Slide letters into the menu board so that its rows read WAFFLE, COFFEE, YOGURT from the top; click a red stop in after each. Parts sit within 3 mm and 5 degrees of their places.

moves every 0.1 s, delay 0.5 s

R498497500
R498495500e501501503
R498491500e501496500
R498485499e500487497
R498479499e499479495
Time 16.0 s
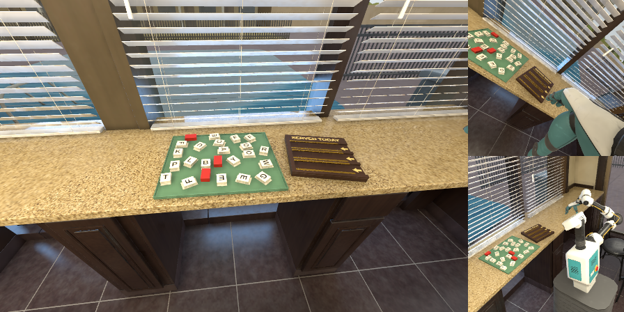C539 R591533296500600500498500600096t515488623i521606624m504606625r487607622l472604602e618532213 E498531

R498473499e497468490
R497469500501500500500e493457485
R497467501e487449481
R497471501e492461489
R498474501e498471496
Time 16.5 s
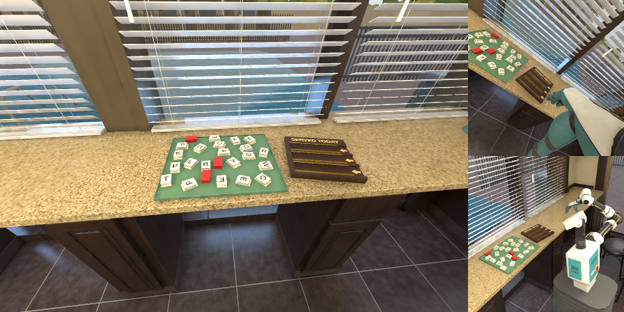C538 R591533297500600500498500600096t515488623i521606624m504606625r487607622l472604602e617529211 E498531

R499476502e501476499
R499477502e500475499
R498477501e501477499
R497476501e500475499
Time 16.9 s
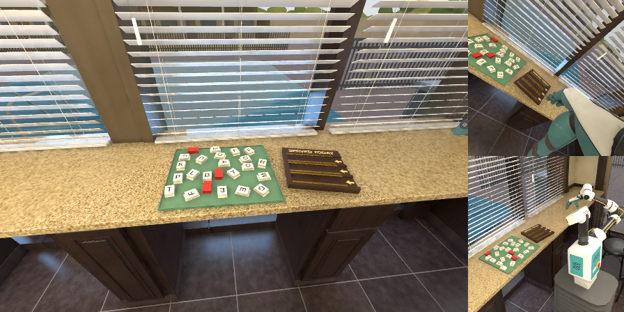C536 R590533302500600501498499600096t515488623i521606624m504606625r487607622l472604602e612520209 E498531

R498476501e501476500
R498477502e502478501
R498477502e502477500
R499477502e501477501
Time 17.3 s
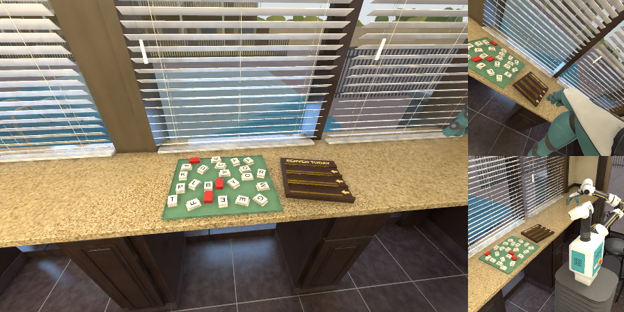C534 R590533305500600501498499600096t515488623i521606624m504606625r487607622l472604602e611519211 E498531

R498478501e503480501
R498478502e503480501
R498479502e504482502
R498479502499500500500e503482502
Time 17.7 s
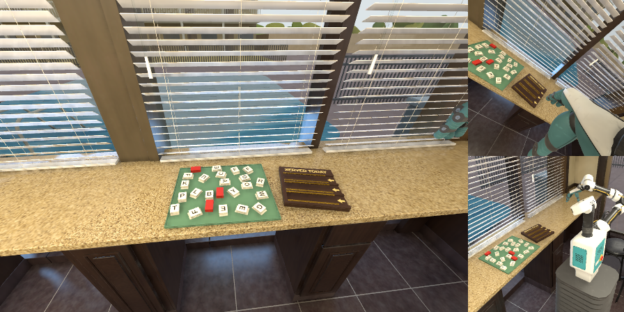C533 R590534308500600501498499600096t515488623i521606624m504606625r487607622l472604602e610517212 E498531

R498478502e503480502
R498476502e503479502
R498476502e505481503
R498478502e509488505
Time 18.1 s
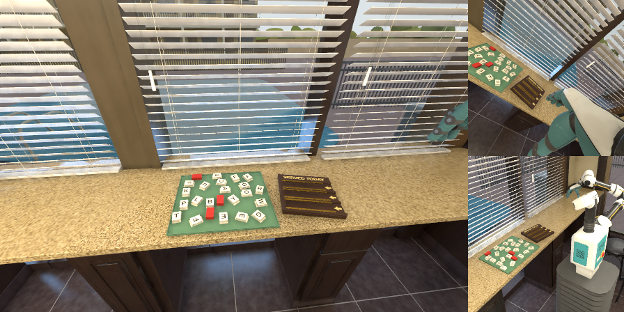C532 R590535311500600501498499600096t515488623i521606624m504606625r487607622l472604602e609516214 E498531

R498483502e513497509
R498489502e511501507
R498495502e506504505
hold
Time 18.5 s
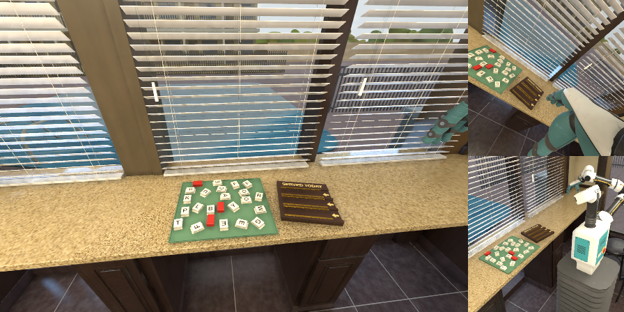C531 R590536312500600500498500600096t515488623i521606624m504606625r487607622l472604602e609515215 E498531

hold
hold
hold
hold
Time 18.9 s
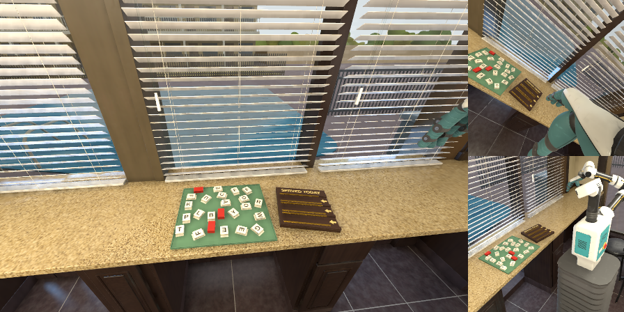C531 R590538313500600500498500600096t515488623i521606624m504606625r487607622l472604602e612521218 E498531

hold
Ri501500500r500487501l500497502
Ri502500500m501500500r500460494l502476507
Ri502500500m502500500r502440468l506444494
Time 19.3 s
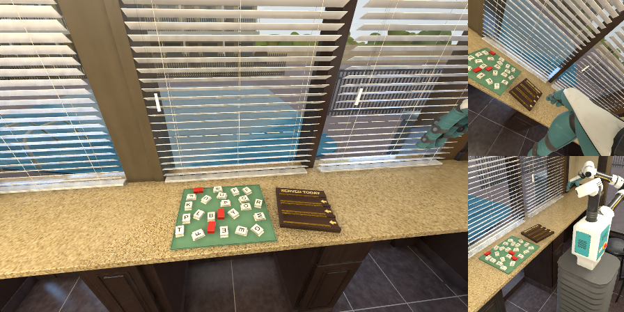C531 R590538313500600500498500600096t515488623i521606624m504606625r487607622l472604602e611520217 E498531

Rm502500500r503451451l507440465
Rr503478455l504465454
Rl501493468
Rl500501487
Rr500500498
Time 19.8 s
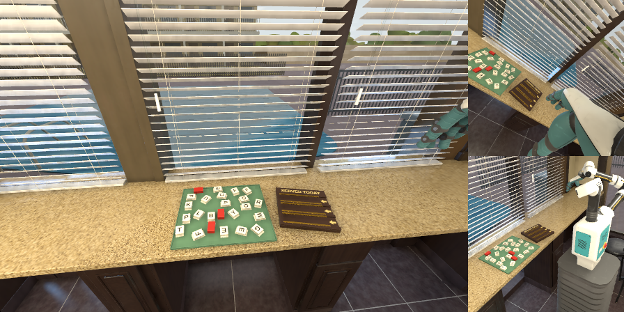C531 R590538313500600500498500600096t515488623i523605624m505606625r487575619l473587609e611520217 E498531

Rr500500499l501500498 B500498502
Rl500500498 B499495507
B499490514
Rl500500499 B498485520
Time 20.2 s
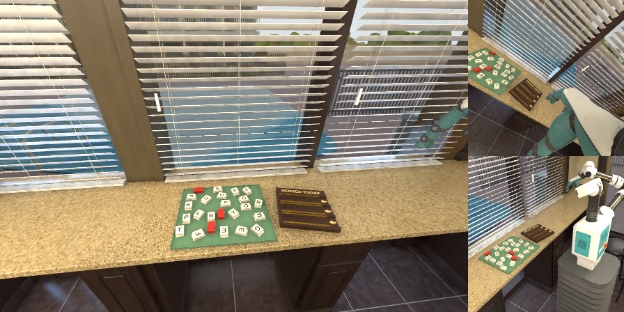C531 R590538313500600500498500600096t515488623i523606624m506606625r490540568l478539563e611520217 E498531

B497479526
B497475533
B497471538
B497468543
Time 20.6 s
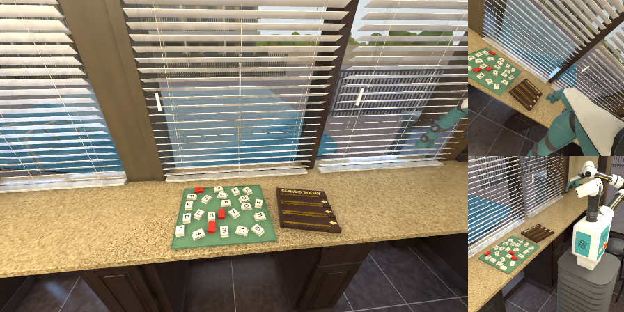C531 R590538313500600500498500600096t515488623i523606624m506606625r490540567l479539560e613520218 E498531

B496464547
B496461551
B496459555
B496458557
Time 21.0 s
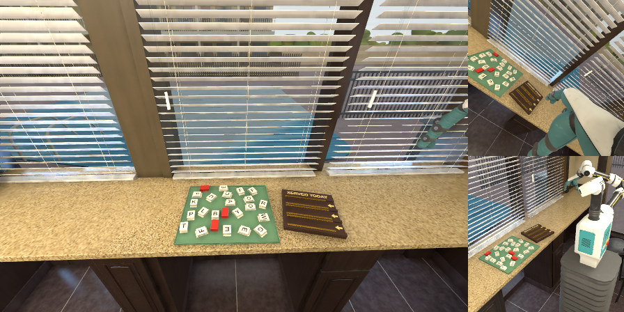C531 R591538313500600500498500600096t515488623i523606624m506606625r490540567l479539560e614521220 E498531

B496456558
B496455559
B496455559
B496455559
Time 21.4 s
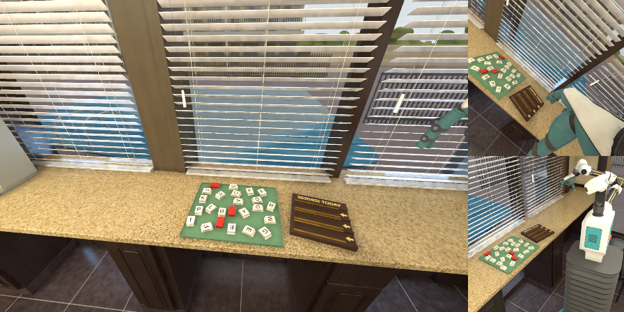C531 R590538313500600500498500600096t515488623i523606624m506606625r490540567l479539560e615520220 E498531

B496456557
B496458555
B496461552
B496464549
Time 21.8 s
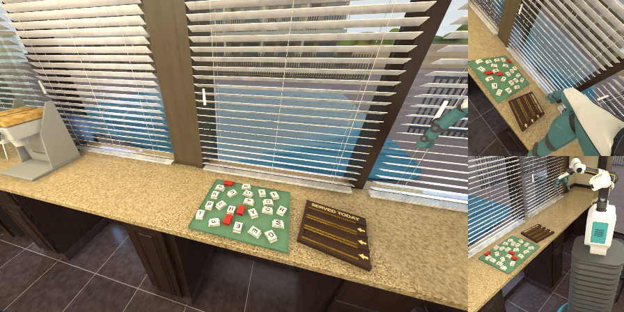C531 R590538313500600500498500600096t515488623i523606624m506606625r490540567l479539560e614520220 E498531

B497467545
B497470539
B497474534
B497478529
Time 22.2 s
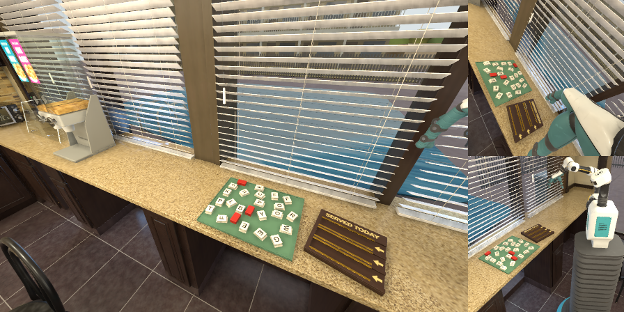C531 R590538313499600500498500600096t515488623i523606624m506606625r490540567l479539560e613520219 E498531

B498484522
B499488516
B499493509
hold
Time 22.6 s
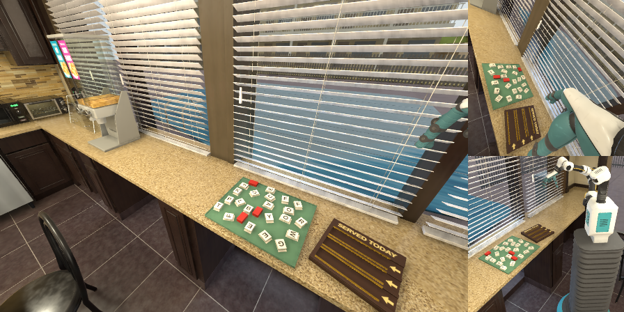C531 R590538313500600500498500600096t515488623i523606624m506606625r490540567l479539560e612519218 E498531

hold
hold
hold
hold
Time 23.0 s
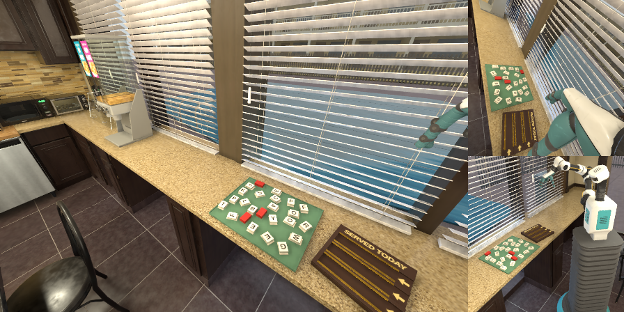C531 R589538313500600500498500600096t515488623i523606624m506606625r490540567l479539560e610519217 E498531

hold
E487504
E461511
E427520
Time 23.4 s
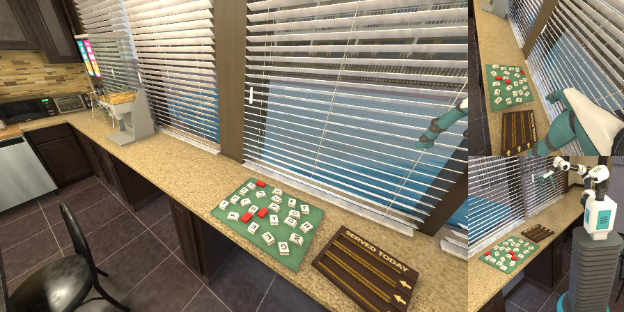C531 R590538313500600500498500600096t515488623i523606624m506606625r490540567l479539560e612520217 E498531

R497498501 E394529
E371536
E362538
E369537
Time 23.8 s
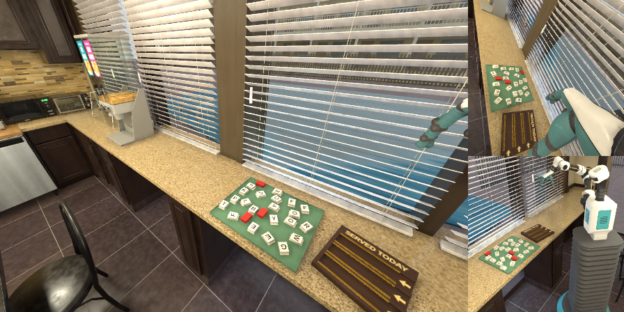C531 R588538316499600500496500600096t515488623i523606624m506606625r490540567l479539560e611520220 E497531

E390531
E423522
hold
hold
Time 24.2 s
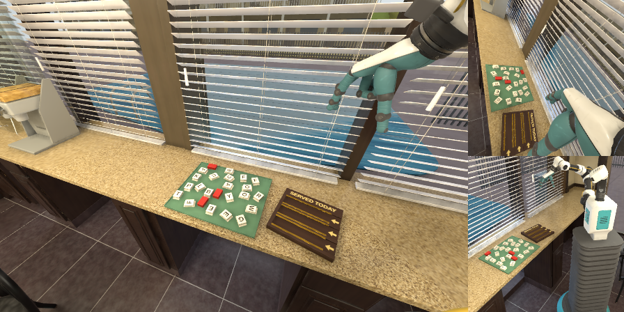C538 R543535347500600500454500589096t515488623i523606624m506606625r490540567l479539560e605517271 E472538

hold
hold
hold
hold
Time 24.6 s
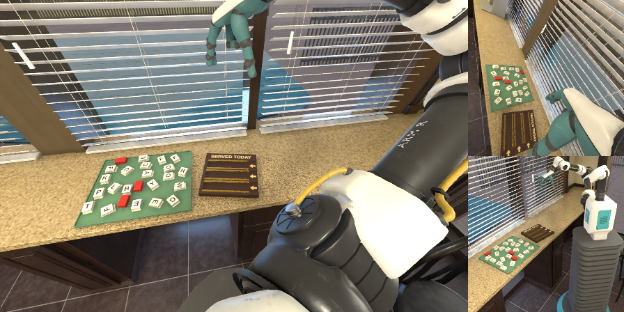C545 R487533358500600500420500560096t515488623i523606624m506606625r490540567l479539560e576515315 E446545

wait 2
R497499500
R495500501501499500500
R493501503502497500500
R491502505502496501500
R489504507503495501500
R486506508503495502500
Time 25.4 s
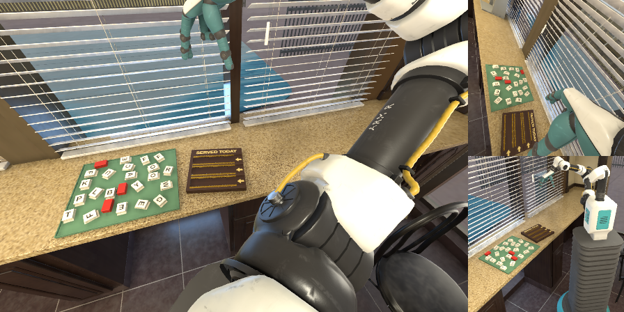C546 R482533357500600500418500557096t515488623i523606624m506606625r490540567l479539560e573515319 E444546

R484507509504494502500
R482508510505493502500
R481509511506491503500
R479511511506491504500
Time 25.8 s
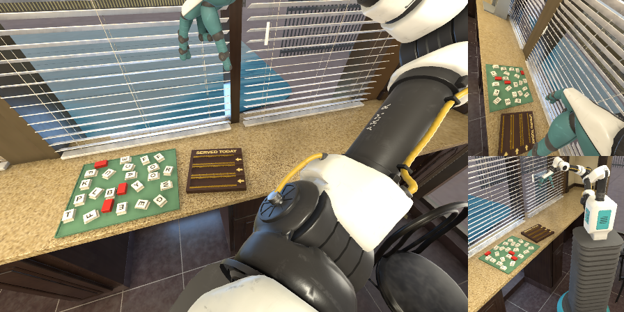C546 R481534359499600502416498554096t515488623i523606624m506606625r490540567l479539560e572517322 E444546

R476512512507490504500
R474514513507490504500
R472514512508490505500
R471515510509490506500
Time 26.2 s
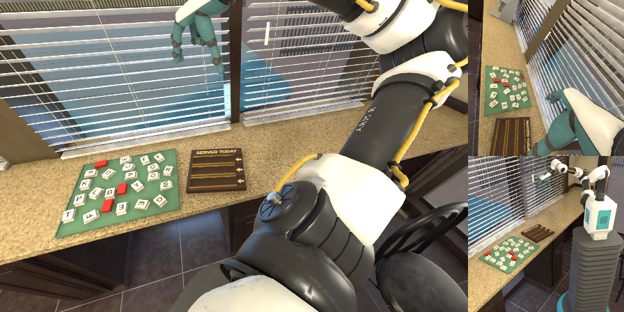C546 R475537363496600507412493546096t515488623i523606624m506606625r490540567l479539560e569523327 E444546

R469516509509490507500
R468516509510490507500e478546518
R467517508510490508500e478544514
R467517506511490508500e477546511
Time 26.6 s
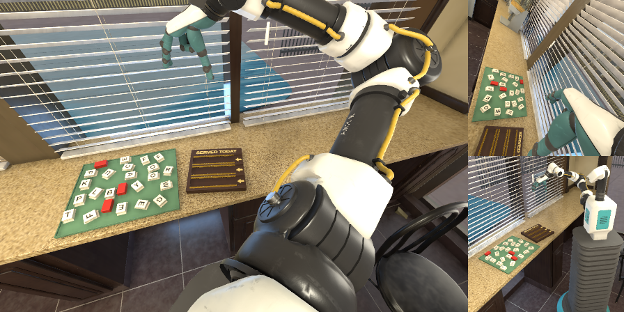C546 R467543368489598515407485533096t515488623i523606624m506606625r490540567l479539559e565534335 E444546

R466518504511491509500
R467517503511492509500
R467517501511493510500
R468517499511494510500
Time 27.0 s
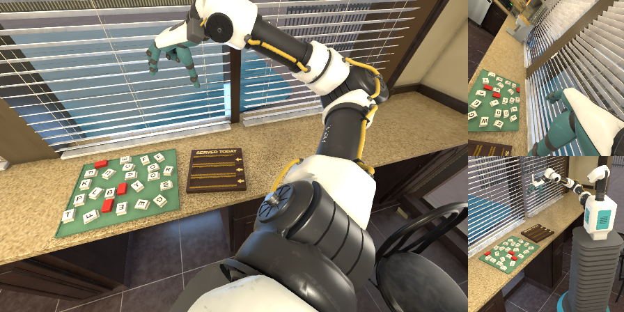C546 R456550373478594525405473517096t515488623i523606624m506606625r490540567l479539559e557552343 E444546

R470517498512495510500
R472516496512496510500
R474515495512498510500
R475515493511499511500
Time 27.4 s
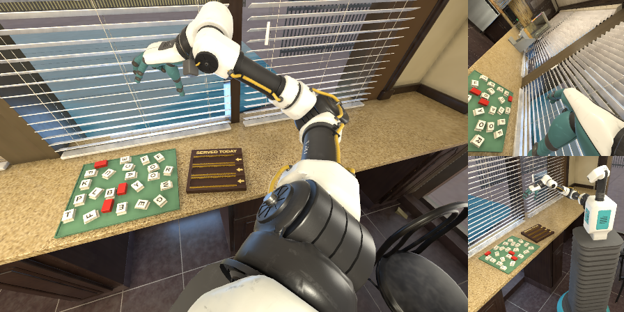C546 R443557375464587534408461501096t515488623i523606624m506606625r490540567l479539559e546572345 E444546

R478514493511500510500
R481514492511502509500
R484514493509504508500
R487516495506506507500
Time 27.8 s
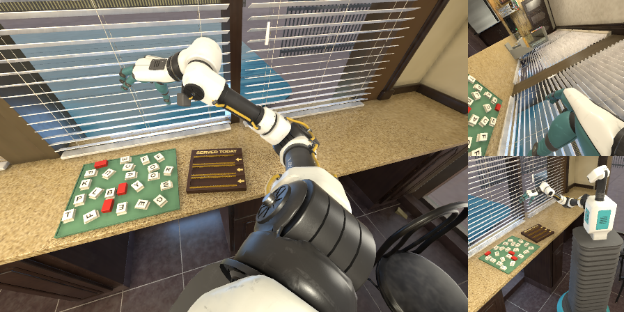C546 R432564375450575544414450489096t515488623i523606624m506606625r490540567l479539559e535591341 E444546

R490519499503508505500
R492525503498511503500
R493532506492514500500
R495540508485516497500
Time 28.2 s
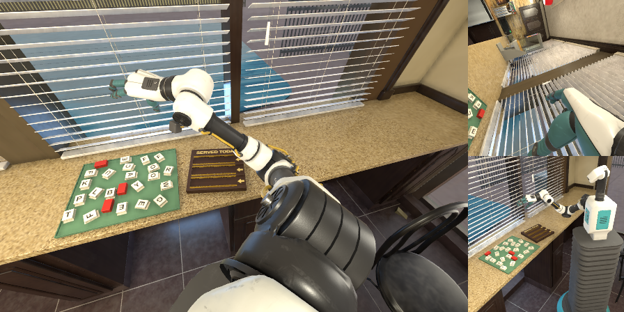C546 R424569374442560555421441481096t515488623i523606624m506606625r490540567l479539559e524609331 E444546

R496546508480518496500
R497550507475520495500
R498554503472523494500
R499553497470524493500
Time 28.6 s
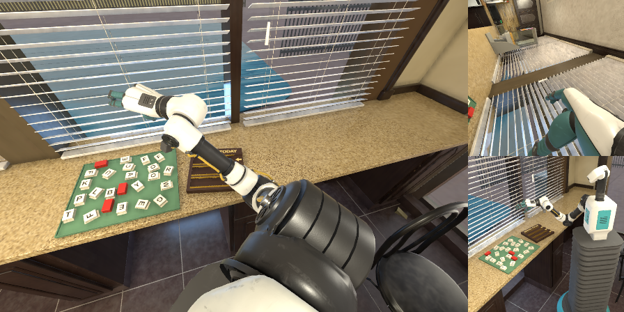C546 R420578375445556562423437490096t515488623i523606624m506606625r490540567l479539559e513620318 E444546

R499550492471524493500
R500544488474523494500
R501537485477522495500
R501531483480521495500
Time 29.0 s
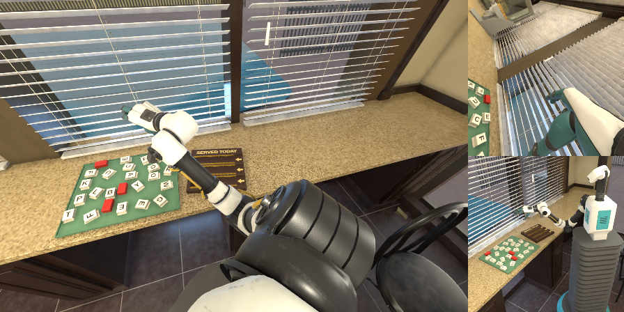C546 R420598378464576555422443527096t515488623i523606624m506606625r490540567l479539559e501625306 E444546

R501525483483519495500
R500520482485517495500
R501516483488515495500
R501512485490513496500
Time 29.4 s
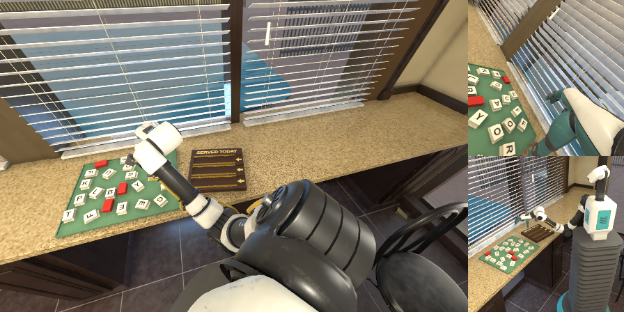C546 R420618375484594530434467567096t515488623i523606624m506606625r490540567l479539559e489626297 E444546

R501509487493510497500
R500506489495508498500
R500504492497505498500
R500501495498503499500
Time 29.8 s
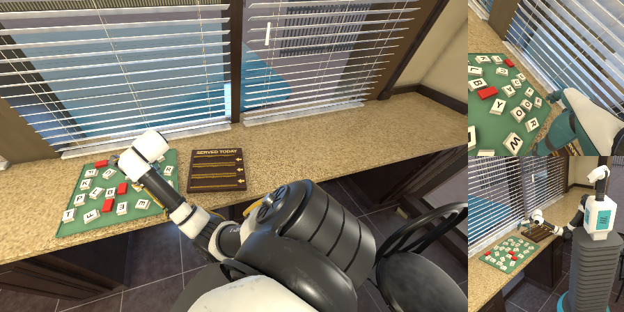C546 R421628368495599510452488587096t515488623i523606624m506606625r490540567l479539559e482624292 E444546

R501499497499501499500
hold
hold
R500498499
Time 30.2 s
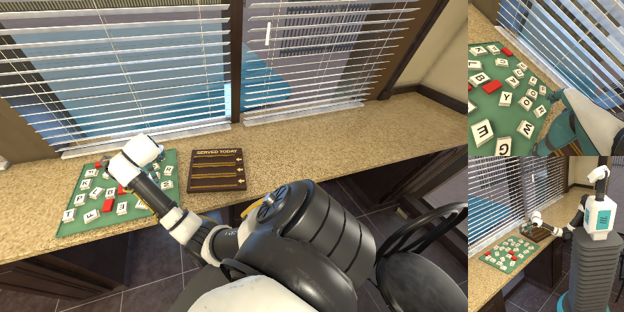C546 R421632363499600501464498593096t515488623i523606624m506606625r490540567l479539559e479623290 E444546

hold
hold
R500497498
hold
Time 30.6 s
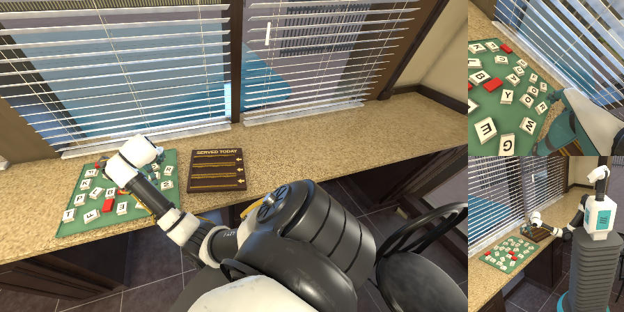C546 R421633362500600500465500594096t515488623i523606624m506606625r490540567l479539559e478623290 E444546

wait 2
R502498501t500505501i500493501m500494500
R503498504t500512501i500485501m500488500
R504498506t500513501i500486501m500488500
R504500506500501501500t500513500i501489500m500488500
R503511503t500512500i501489500m500488500
R502524500t500513500i500490500m500488500
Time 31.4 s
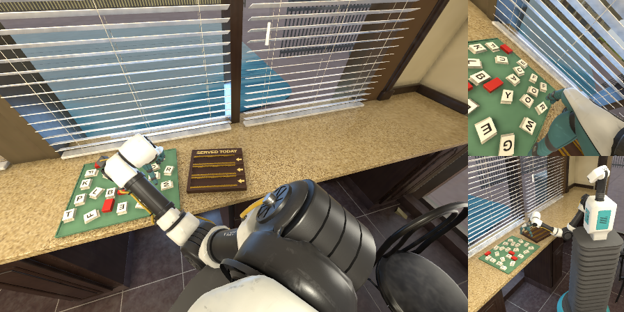C546 R421632362500600500465500594096t515488623i523605624m506606625r490540567l479539559e478623290 E444546

R500539498t500512500i500490500m500488500
R500546498t500504500i500495500m500495500
R500543499t500503500i500497500m500495500
R500533499t500501500i500498500m500498500
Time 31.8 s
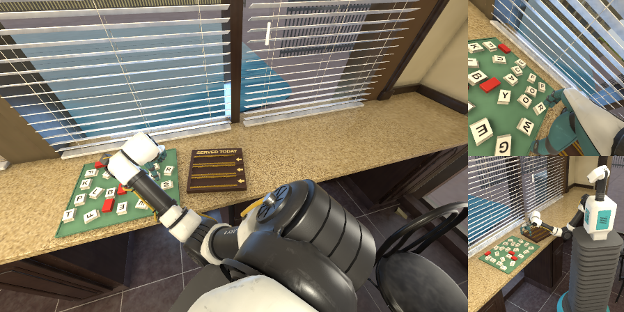C546 R423633365499600500466500594070t515504624i524587626m506590625r490540567l479539559e480623292 E444546

R500517499t501512499i499493499m500493499r500501498l500501499
Rt500504499i500497499m500497499r500500499l500501500
Rt500499500i500502500m500501500
Rr500500501l500500501
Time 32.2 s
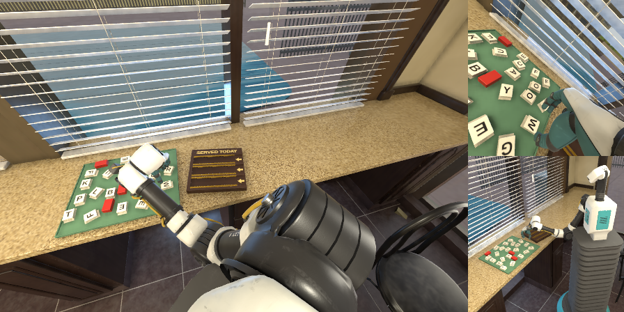C546 R423648365500600500466500594047t515516624i524577626m506578625r490540567l479539559e486627289 E444546

hold
R500499500
R501501502
R501501504501499499500
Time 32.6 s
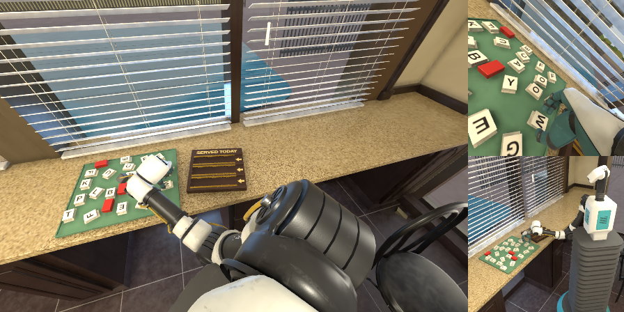C546 R423655365499600500466500594035t516522624i523572625m506573625r490540565l478539559e487627288 E444546

R501502504
R501502504
R501503502
R500503500
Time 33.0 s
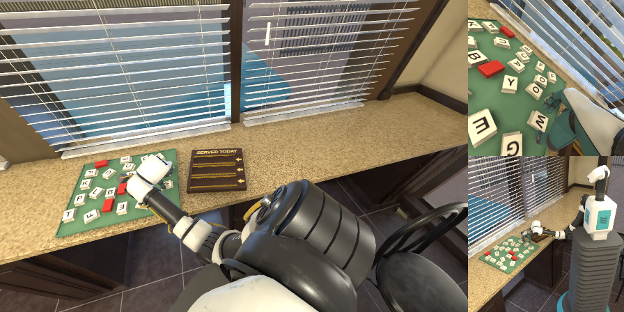C546 R423655365499600500466500594042t515518624i524576625m506576625r490540566l478539560e487627289 E444546

R500505499
R500505498
R501505498
R500504499
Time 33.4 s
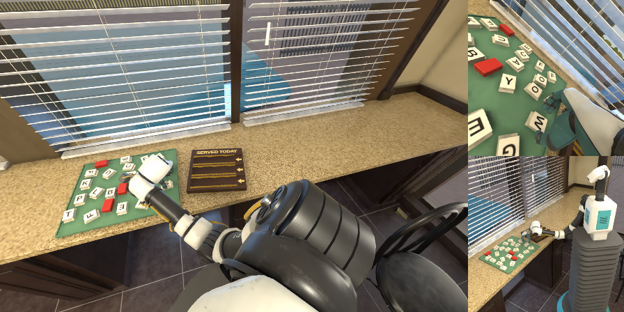C546 R423657367500600500465500594042t515518624i524576625m506576625r490540566l478539560e488627290 E444546

R500505499
R500505499
R500505499
R500504499
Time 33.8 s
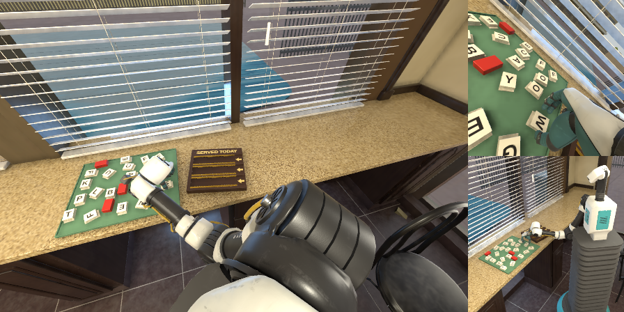C546 R423659367500600500465500594042t515518624i524576625m506576625r490540566l478539560e488628289 E444546

R500503499
R500502499
R500498499
hold
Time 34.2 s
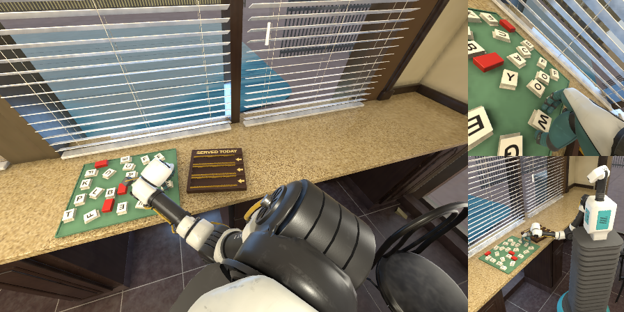C546 R423662367500600500465500594042t515518624i524576625m506576625r490540566l478539560e488628289 E444546

hold
hold
hold
hold
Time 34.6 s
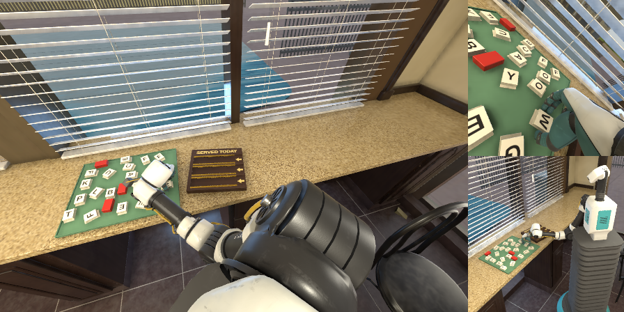C546 R423663367500600500465500594042t515518624i524576625m506576625r490540566l478539560e488628290 E444546

R501498498
R501497497499501500500
hold
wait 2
Rt500507500i500494500m500494500
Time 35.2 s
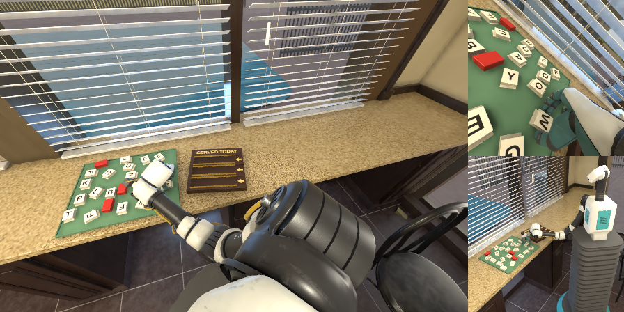C546 R423663367500600501465500594043t515518624i524576625m506576625r490540566l478539560e488628289 E444546

Rt500512500i500488500m500488500
Rt500503500i500497500m500497500
Rt500506499i500498499m500499499r500500499l501500499
Rt501513497i499496499m500497498r500500497l501500497
Rt501518495i499493498m500493497
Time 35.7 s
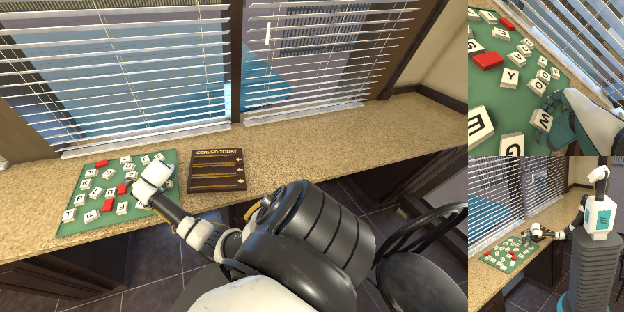C546 R423663367500600499466501594040t515520624i524574625m506574625r490540566l478539560e488628289 E444546

R500497499t501516496i499492498r500500497l501500497
R500492499t501516496i499490498m500491498r500500497
R501485499l500500498
R503478500501499500500i499491498r500500497l500500498
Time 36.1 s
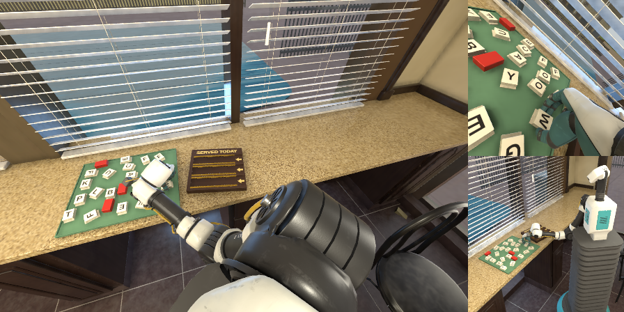C546 R423662367500600499466501594030t515525624i524570625m506570625r490540565l479539559e488628289 E444546

R507475502500497500500l500500498
R516479507500492500500r499500497l500501498
R528487512500487500500
R542494519500482500500
